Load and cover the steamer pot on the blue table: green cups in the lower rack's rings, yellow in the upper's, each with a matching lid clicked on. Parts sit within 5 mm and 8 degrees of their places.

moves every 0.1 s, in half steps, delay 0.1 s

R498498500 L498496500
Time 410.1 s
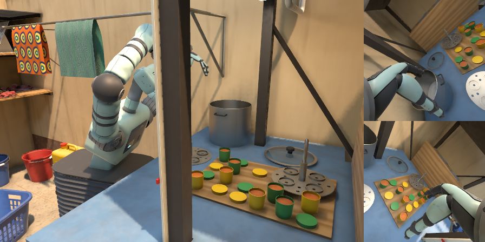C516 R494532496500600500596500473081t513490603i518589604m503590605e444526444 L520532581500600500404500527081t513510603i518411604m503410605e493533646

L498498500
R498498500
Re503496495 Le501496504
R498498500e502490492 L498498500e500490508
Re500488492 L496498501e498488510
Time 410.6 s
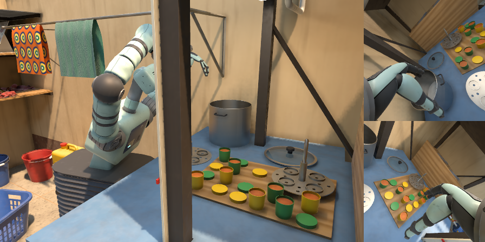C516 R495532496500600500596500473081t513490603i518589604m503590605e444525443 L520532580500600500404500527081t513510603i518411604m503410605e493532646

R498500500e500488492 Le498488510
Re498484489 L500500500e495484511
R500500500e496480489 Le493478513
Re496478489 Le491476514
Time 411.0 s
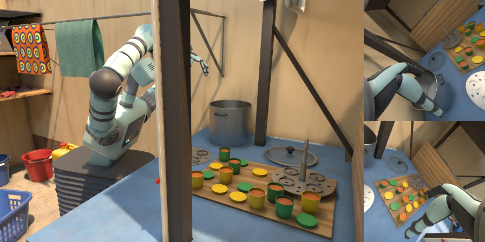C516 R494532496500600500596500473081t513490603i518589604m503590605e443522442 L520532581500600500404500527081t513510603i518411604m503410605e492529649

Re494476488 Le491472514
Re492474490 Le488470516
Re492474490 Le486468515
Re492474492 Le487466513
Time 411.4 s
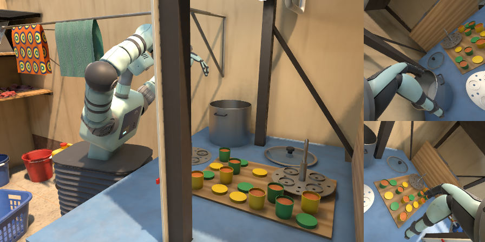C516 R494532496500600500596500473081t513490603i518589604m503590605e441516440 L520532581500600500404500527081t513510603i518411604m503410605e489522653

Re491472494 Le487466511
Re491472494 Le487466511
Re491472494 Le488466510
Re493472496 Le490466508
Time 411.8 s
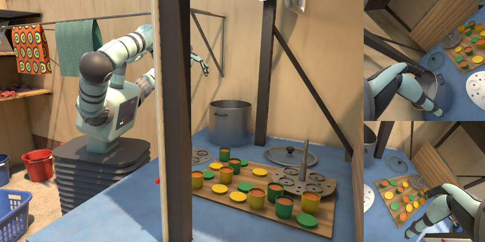C516 R494532496500600500596500473081t513490603i518589604m503590605e438509438 L520532581500600500404500527081t513510603i518411604m503410605e485515656

Re493472496 Le490466508
Re493472496 Le490464508
R496498499e493472496 L496496499e490464506
Re494472499 L496496499e491464504
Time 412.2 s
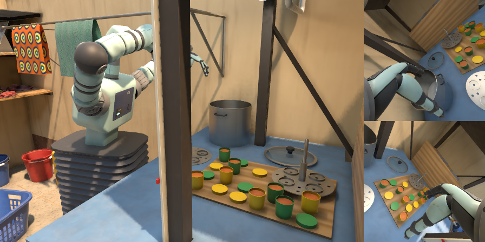C516 R495532496500600500596500473081t513490603i518589604m503590605e436502437 L520532581500600500404500527081t513510603i518411604m503410605e483507658

R498496500e496472499 Le493466505
Re496472499 Le493466503
Re496474499 Le495468503
Re498480500 L498496502e498474502
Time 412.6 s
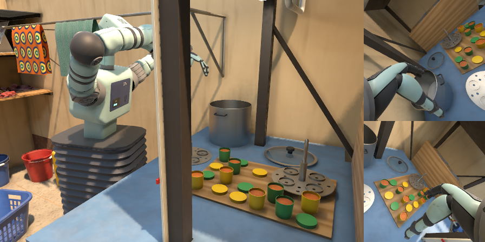C516 R494532496500600500596500473081t513490603i518589604m503590605e435496437 L520532580500600500404500527081t513510603i518411604m503410605e481499659

R496496501e498484500 Le498480502
Re500488500 Le498484500
R498496500
Re500492500 L498494500e500492500
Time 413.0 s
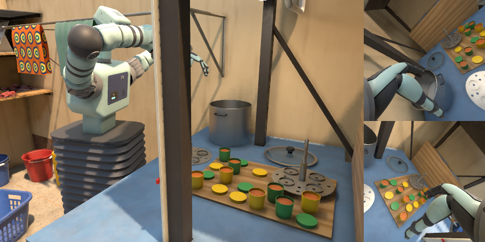C516 R494532496500600500596500473081t513490603i518589604m503590605e434492437 L520532581500600500404500527081t513510603i518411604m503410605e480494660

R498494500 Le500492498
hold
hold
hold
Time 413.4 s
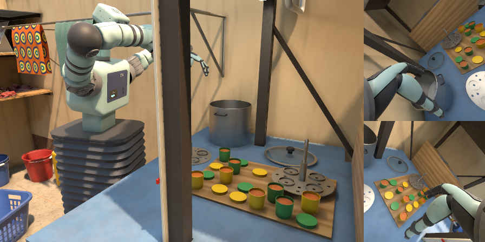C516 R494532496500600500596500473081t513490603i518589604m503590605e434491437 L520532581500600500404500527081t513510603i518411604m503410605e479492660

L502514492500494500500
L506538483502486500500
L510562472502480500500
L511578461498474500500
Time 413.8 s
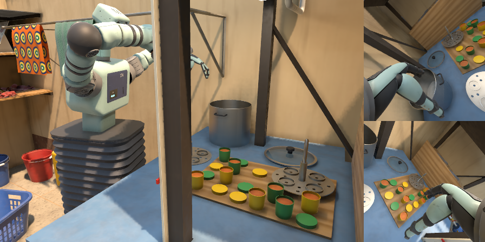C516 R494532496500600500596500473081t513490603i518589604m503590605e434491437 L521537579499600501402499522081t513510603i518411604m503410605e482493657

L506586456492472498500
L500586455486474497500
L494580454482474498500
L488572454478472499500
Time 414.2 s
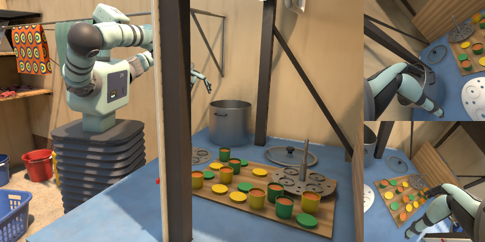C516 R494532495500600500596500473081t513490603i518589604m503590605e434491437 L523555570500600496400500502081t513510603i518411604m503410605e494497646

L484562460474474498500
L484554464474476498500
L481546467473476500500
R498498502 L480540469473476502500
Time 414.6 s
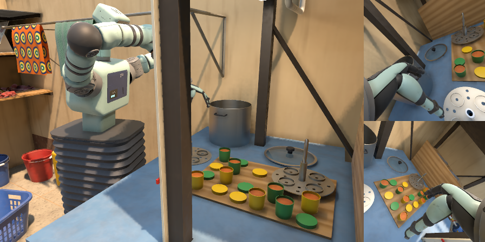C516 R494532496500600500596500473081t513490603i518589604m503590605e434491437 L520570560503598478402499482081t513510603i518411604m503410605e501504636

L483530476479482501500e519578490
L486518482485488501500e514626511
L483514476486494499500e500694508
L489512483486490499500e464760496
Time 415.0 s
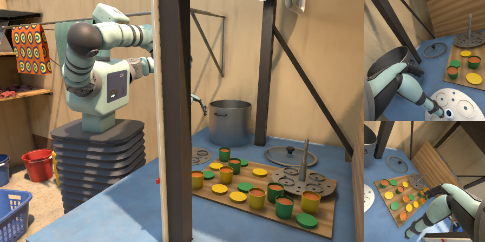C516 R494532495500600500596500473081t513490603i518589604m503590605e434491437 L517577553505593464405493469081t513510603i518411604m503410605e505521633

L495514497481480502500e404802460
L493522503477472503500e379748438
L490526500475468503500e392658441
L486522491477470501500e415596450
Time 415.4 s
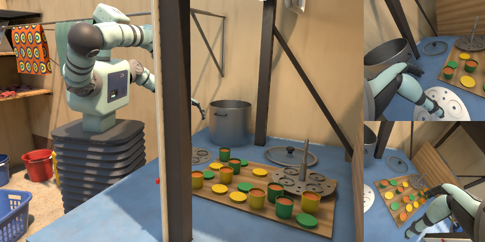C516 R494532496500600500596500473081t513490603i518589604m503590605e434491437 L515581550508587452410486459081t513510603i518411604m503410605e490576626

L486520491477472501500e427568459
L487516493477472503500e434552467
L490514498477472503500e438544468
L490512500479472503500e441536470
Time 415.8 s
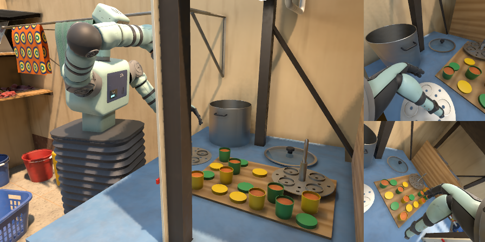C516 R494532496500600500596500473081t513490603i518589604m503590605e434491437 L513586548518578440421474444081t513510603i518411604m503410605e473593617

L491510502483476502500e452526477
L491506502489484502500e467516484
L496502501494492501500e483508492
L498498502
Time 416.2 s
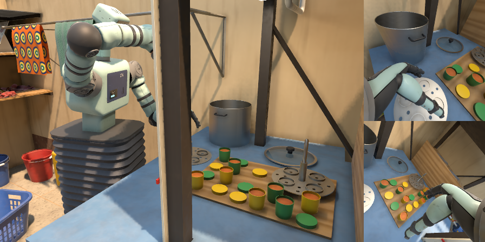C516 R494532496500600500596500473081t513490603i518589604m503590605e434491437 L512588548527570434433465435081t513510603i518411604m503410605e462599612

hold
hold
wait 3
L498494502
hold
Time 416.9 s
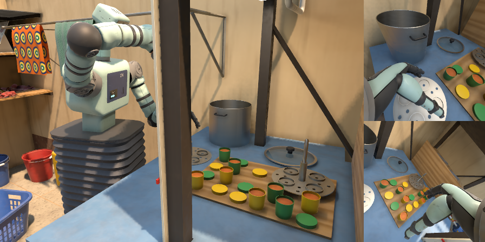C516 R494532495500600500596500473081t513490603i518589604m503590605e434491437 L512588548527569434433464435081t513510603i518411604m503410605e461599611

hold
hold
hold
R497500505503500503500
R493508515511502507500
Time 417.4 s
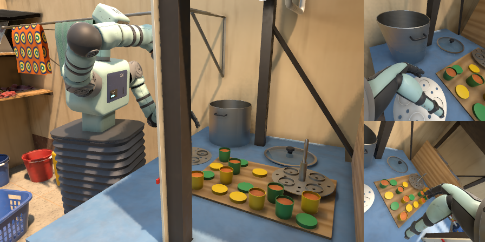C516 R494532496499600500596501473081t513490603i518589604m503590605e434491437 L512588548527570434433464435081t513510603i518411604m503410605e460600611

R488516524520504513500
R485520531527504518500
R478522542536506524500
R472524553544508532500
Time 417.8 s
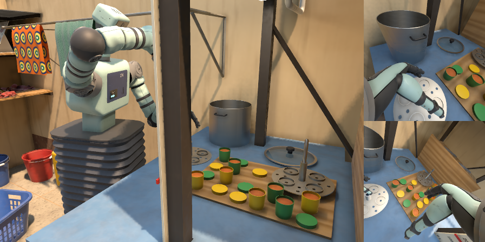C516 R491536502488598517595516472081t513490603i518589604m503590605e436494436 L512588548527570434433464435081t513510603i518411604m503410605e461600611

R468522562553510539500
R463514572562516545500
R459504581570520553500
R460490585579526561500
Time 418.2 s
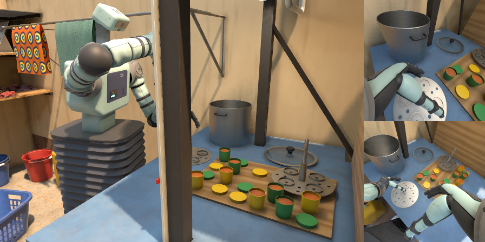C516 R483540518465575557581554478081t513490603i518589604m503590605e440504435 L512588548527570434433464435081t513510603i518411604m503410605e460600611

R462474586583532568500
R468456579589536579500
R479440567592542592500
R495426542595544607500
